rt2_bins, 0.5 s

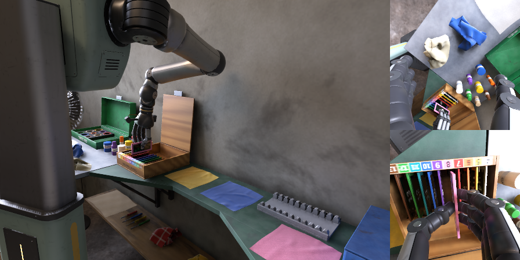R 415 2 116, 0 16 -99, 44 89 15, 0, tips 0 -8 144, 23 9 146, 0 9 146, -23 9 146. L 368 373 303, -1 0 -100, 97 25 -1, 126, tips 0 76 145, 23 -74 147, 0 -74 147, -23 -74 147. Base. Camera -543 -585 454, 92 32 -24, 33 -94 2

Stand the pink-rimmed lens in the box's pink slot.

0 126 127 121 126 130 128 255 128 128 128 128 128 128 128 128 128 128 128 128 128 128 128 128 128 128 0 128 128 128 128 128 128 128 128 128 128 128 128 128 128 128
